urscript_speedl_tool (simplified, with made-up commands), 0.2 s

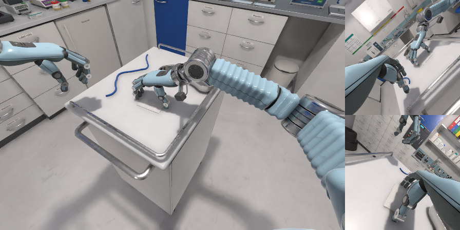R -78 407 433, 0 100 1, -89 -1 45, 104, tips 16 28 126, 25 149 127, 7 149 127, -11 150 122, -27 152 106. L -293 287 381, 0 100 1, -68 0 -73, 39, tips 16 -61 127, 25 -117 127, 7 -117 127, -11 -118 122, -28 -120 106. Camera 1338, 0 75 66, 100 0 0

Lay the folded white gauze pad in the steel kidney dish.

right: speedl(in_tool([0.000, 0.000, 0.000, 0.00, 0.00, 0.00]), a=5)
right: rq_move(29)
right: set_thumb([-0.001, 0.019, 0.009])
right: set_index([0.000, -0.061, 0.000])
right: set_middle([0.000, -0.059, -0.003])
right: set_ring([0.000, -0.061, 0.000])
right: set_little([-0.001, -0.051, 0.003])
left: speedl(in_tool([0.000, 0.000, 0.000, 0.00, 0.00, 0.00]), a=5)
left: rq_move(162)
left: set_thumb([0.000, 0.000, 0.000])
left: set_index([0.000, 0.000, 0.000])
left: set_middle([0.000, 0.000, 0.000])
left: set_ring([0.000, 0.000, 0.000])
left: set_little([0.000, 0.000, 0.000])
